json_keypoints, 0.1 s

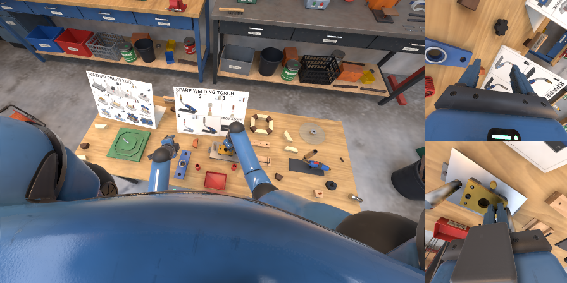R 474 -36 64, 0 0 -100, 67 -74 0, 9. L 422 282 137, 63 12 -77, 71 31 63, 65. Base. Camera 91 10 923, 43 7 -90, 17 -99 0
{"right": {"points": [474.1, -36.3, 184.4, 464.2, -25.7, 64.5, 483.4, -46.9, 64.4]}, "left": {"points": [346.1, 266.9, 228.7, 451.6, 295.1, 163.4, 391.4, 268.5, 109.8]}, "base": [0.0, 0.0, 0.000]}

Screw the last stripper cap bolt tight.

{"right": {"points": [475.8, -40.2, 184.2, 473.2, -30.4, 64.2, 477.9, -49.8, 64.2]}, "left": {"points": [345.7, 267.1, 228.8, 451.4, 295.1, 163.7, 391.3, 268.5, 110.0]}, "base": [0.0, -0.1, 0.000]}
